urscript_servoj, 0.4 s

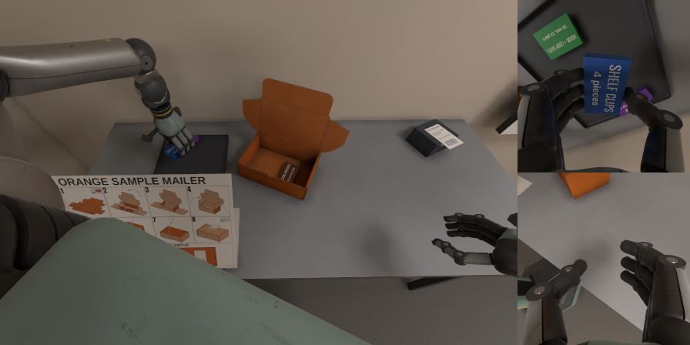R joints 69 91 -88 118 -34 20 148, 468 -301 179, 35 66 -67, 89 -47 0, 44, tips 0 -31 145, 23 30 147, 0 30 146, -23 30 146. L joints 103 71 -119 92 -73 3 13, 482 498 117, 1 0 -100, 14 99 0, 45, tips 0 32 144, 23 -31 146, 0 -31 146, -23 -31 146. Torso joints 754. Base. Head 24 54. Camera 119 30 690, 53 24 -81, 41 -91 0
servoj([1.2092, 1.5871, -1.5375, 2.0587, -0.5866, 0.3461, 2.5777]) # right
rq_move(166) # right
set_thumb([0.000, -0.031, 0.145]) # right
set_index([0.023, 0.030, 0.147]) # right
set_middle([0.000, 0.030, 0.146]) # right
set_ring([-0.023, 0.030, 0.146]) # right
servoj([1.8022, 1.2363, -2.0750, 1.6093, -1.2695, 0.0598, 0.2234]) # left
rq_move(163) # left
set_thumb([0.000, 0.032, 0.144]) # left
set_index([0.023, -0.031, 0.146]) # left
set_middle([0.000, -0.031, 0.146]) # left
set_ring([-0.023, -0.031, 0.146]) # left
set_torso([0.754])
set_base([0.000, 0.000, 0.0000])
set_head([0.4201, 0.9491])

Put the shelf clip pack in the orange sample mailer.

servoj([1.2065, 1.5872, -1.5403, 2.0587, -0.5819, 0.3445, 2.5750]) # right
rq_move(165) # right
set_thumb([0.000, -0.032, 0.145]) # right
set_middle([0.000, 0.031, 0.147]) # right
servoj([1.7613, 1.0462, -2.0407, 1.6557, -1.2433, 0.0649, 0.4905]) # left
rq_move(192) # left
set_thumb([0.000, 0.023, 0.142]) # left
set_index([0.023, -0.024, 0.145]) # left
set_middle([0.000, -0.026, 0.145]) # left
set_ring([-0.023, -0.026, 0.145]) # left
set_torso([0.755])
set_base([0.000, 0.000, 0.0002])
set_head([0.4178, 0.9495])
